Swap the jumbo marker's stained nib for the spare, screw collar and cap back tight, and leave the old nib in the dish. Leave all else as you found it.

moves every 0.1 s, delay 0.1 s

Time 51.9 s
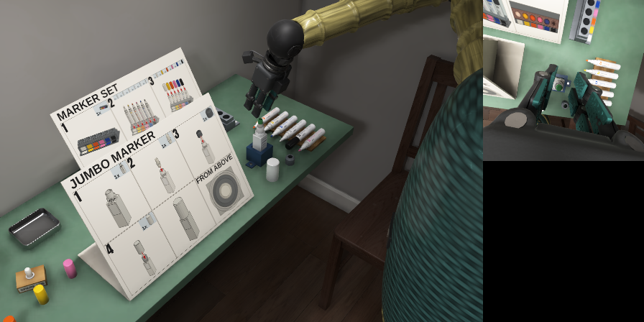C541 R511681521476594525571500570031e636610549

hold
R500506499
R500513498
R500516498
R500515499
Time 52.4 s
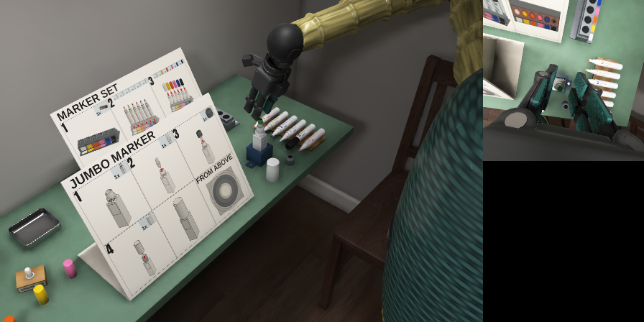C541 R511684521476594525571500570031e635610549

R501512499
R501509499
hold
R500501500
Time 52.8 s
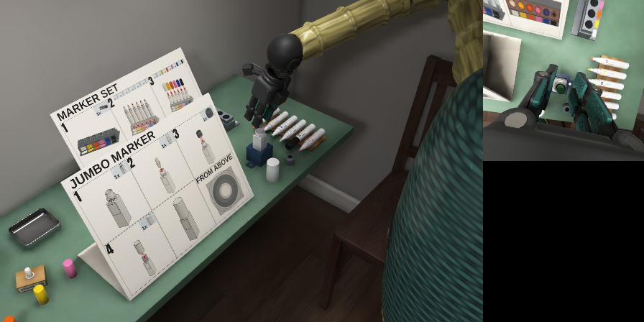C541 R511690521476594525571500570031e634609549

R500500500500500500469
hold
hold
hold
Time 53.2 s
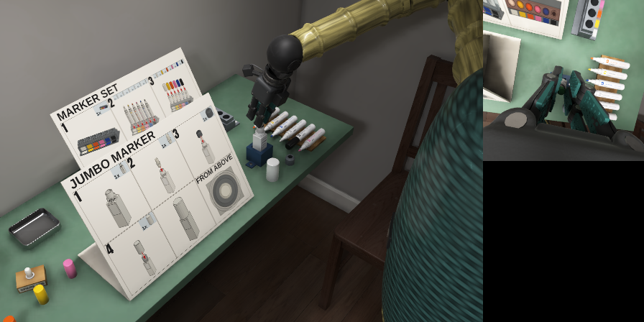C541 R511690521476594525571500570012e634609549

R500499499
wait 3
R500491499
R500481499
R499472499
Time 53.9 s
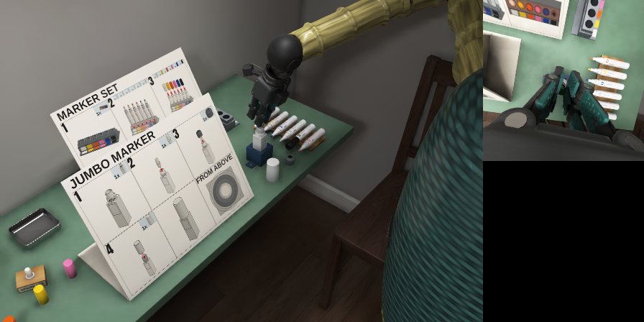C541 R511689521476594525571500570012e635610549

R498466498
R492459489500498500500
R487454480500496499500
R482453477500495499500
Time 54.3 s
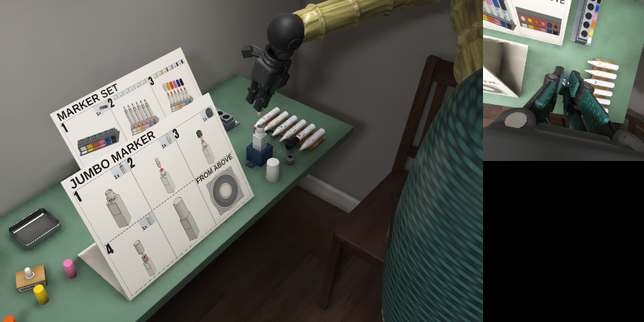C541 R510674519475594524571500571012e635607549

R479455478500495499500
R475457478500496500500
R471461478499496500500e466459493
R465467477499495500500e462460491
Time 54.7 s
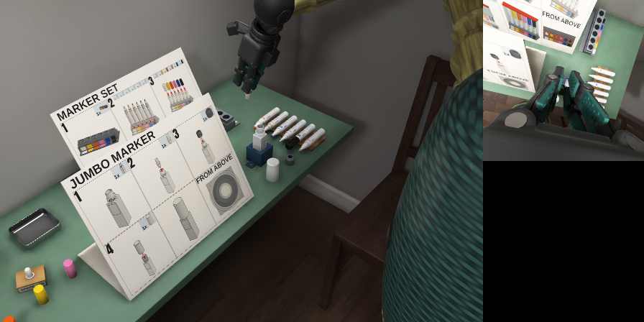C541 R501655509475594523566499576012e624590548

R461472476499495500500e457460488
R458477475500495500500e455462487
R456483475500494500500
R455489476500494500500
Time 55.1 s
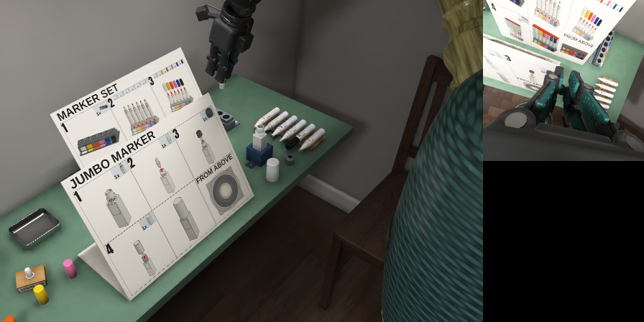C541 R484642499474594520560499580012e605572543

R453494477499494501500
R452499477499494501500e453485484
R452503478500494501500e452491484
R452507479500494501500e453494483
